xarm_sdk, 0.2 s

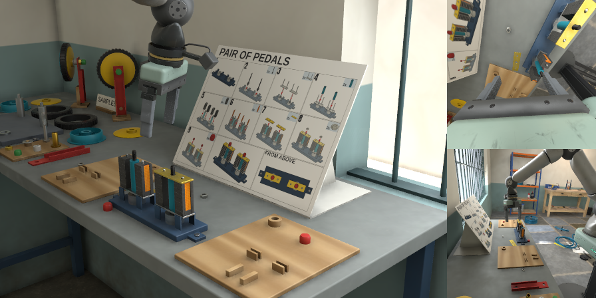R 547 -147 917, -8 16 -98, -88 -48 -1, 90. Camera -54 -1015 1196, 63 71 -30, 75 -67 -1
arm.set_servo_cartesian([546.9, -147.4, 916.6, -179.6, 10.4, -61.4])
arm.set_gripper_position(696)

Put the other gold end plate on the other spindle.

arm.set_servo_cartesian([554.3, -132.6, 890.9, -179.6, 14.7, -72.4])
